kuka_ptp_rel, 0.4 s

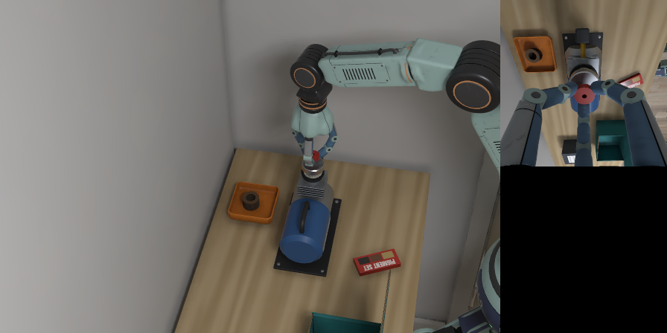R joints 36 13 91 7 68 -165, 389 -273 225, -1 0 -100, -60 80 1, 22, tips 0 -18 147, 17 9 146, -17 10 146. Torso joints 177. Camera 665 1020 1567, -7 -69 -72, -99 15 -4

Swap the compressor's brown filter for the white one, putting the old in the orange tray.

PTP_REL {A1 -0.09, A2 0.42, A3 0.75, A4 0.05, A5 -1.16, A6 -0.06}
GRIP(6.8)
SET_thumb({thumb_x 0.0, thumb_y 1.3, thumb_z -1.7})
SET_index({index_x -2.2, index_y 0.0, index_z -1.4})
SET_middle({middle_x 1.2, middle_y -1.8, middle_z -1.8})
